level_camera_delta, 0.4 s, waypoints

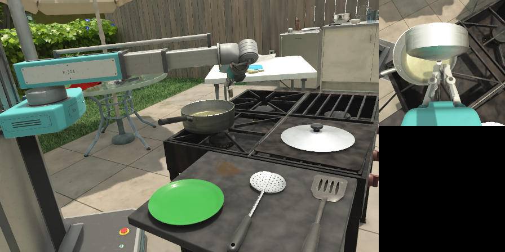R 131 265 1156, -30 68 67, 91 -1 42, 4. Camera 1219, -4 35 94, 99 11 0

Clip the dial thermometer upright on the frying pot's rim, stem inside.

R500528500500500500496
